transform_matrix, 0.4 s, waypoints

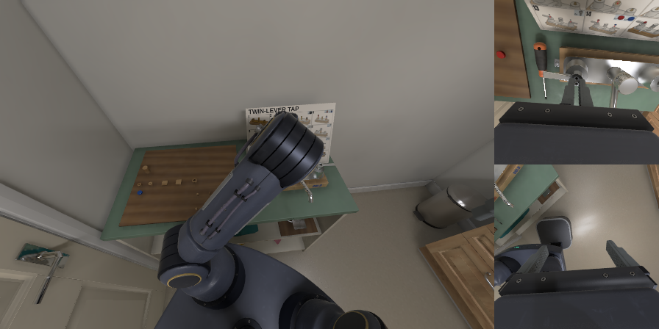R 331 -351 1286, 0 0 -100, 0 -100 0, 110. L 504 116 999, 0 0 -100, 53 -85 0, 7. Base. Head 25 52. Camera 41 31 1583, 56 27 -78, 43 -90 0
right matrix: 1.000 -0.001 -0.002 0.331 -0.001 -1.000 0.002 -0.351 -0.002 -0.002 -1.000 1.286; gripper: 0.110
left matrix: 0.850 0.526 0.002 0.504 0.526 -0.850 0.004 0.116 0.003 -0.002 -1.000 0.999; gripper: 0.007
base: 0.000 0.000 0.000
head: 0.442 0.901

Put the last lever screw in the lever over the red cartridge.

right matrix: 1.000 -0.001 -0.001 0.331 -0.001 -1.000 0.001 -0.351 -0.001 -0.001 -1.000 1.286
left matrix: 0.850 0.526 0.002 0.505 0.526 -0.850 0.004 0.116 0.003 -0.002 -1.000 0.989; gripper: 0.000
